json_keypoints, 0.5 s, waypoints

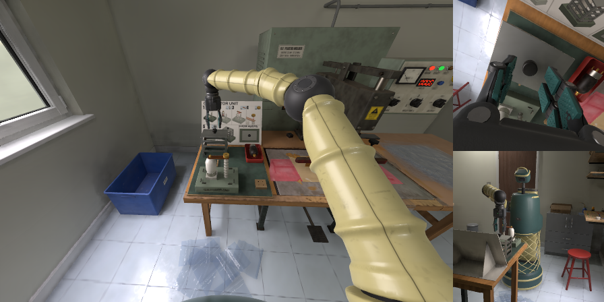R 921 115 216, 0 0 -100, 16 -99 0, 48. Head 3 34. Camera 138 4 572, 82 4 -57, 5 -100 0
{"arm": {"points": [921.5, 115.5, 336.3, 915.4, 148.9, 216.2, 926.4, 81.3, 216.4]}, "head": [0.052, 0.601]}

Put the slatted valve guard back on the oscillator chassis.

{"arm": {"points": [925.2, 116.0, 310.3, 919.3, 149.3, 190.2, 930.4, 81.7, 190.4]}}
